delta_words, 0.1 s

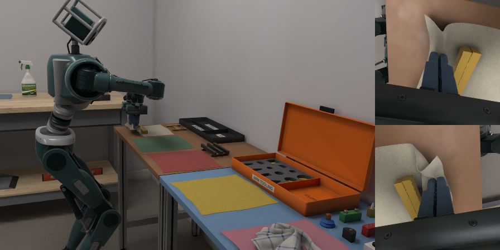R -270 482 2004, -5 100 -1, -93 -5 -37, 2. L -313 488 2128, -4 100 -2, 93 4 36, 2. Base. Camera 526, 1 23 97, 100 -3 0

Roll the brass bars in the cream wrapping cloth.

R right 11 up 9 away 4 tipnear 1 tipleft 3 open 1 L right 9 up 9 away 4 tipnear 1 tipleft 4 close 2 B500500500
